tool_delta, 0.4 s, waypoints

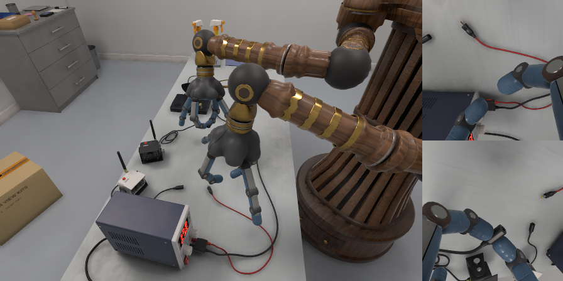R -37 540 673, -3 93 -38, -56 -33 -76, 7, tips 0 -13 162, 116 0 177, 0 14 162, -116 0 177. L 23 513 415, -15 99 -3, 89 15 42, 24, tips 0 22 163, 146 0 158, 0 -22 163, -146 0 157. Camera 654, -2 67 74, 100 4 0

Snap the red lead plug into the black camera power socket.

R504524498477523463493t500507495i501500499m500490493r500500500 L541501561492496505500t500501500i501500500m500500500r500500500
